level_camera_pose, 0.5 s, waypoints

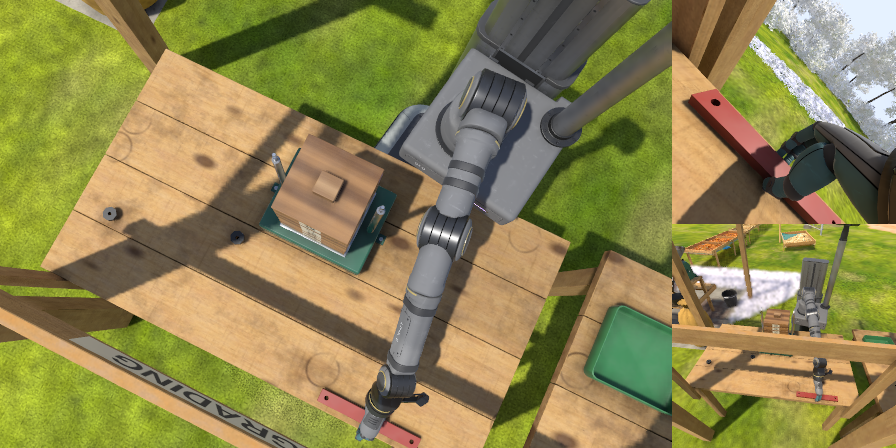R 92 1262 -264, -3 100 -6, -44 -7 -89, 27, tips 13 19 105, 18 59 106, 3 59 106. Base. Camera 1276, 1 99 15, 100 -1 0
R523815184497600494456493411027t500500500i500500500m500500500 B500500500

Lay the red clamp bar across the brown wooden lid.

R523812185496600494455493411010t501515496i500490497m500494498
